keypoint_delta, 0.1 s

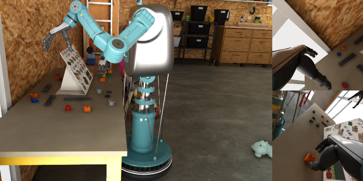R -235 447 1755, 0 100 0, -22 0 -98, 48, tips 15 15 124, 21 78 125, 4 78 126. L -382 182 1186, 0 100 0, 99 0 17, 96, tips 15 12 123, 21 -106 124, 4 -106 125. Base. Camera 1223, 1 31 95, 100 -5 0

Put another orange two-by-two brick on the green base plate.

R500506500501500504499500496t500500500i500500500 L500500500
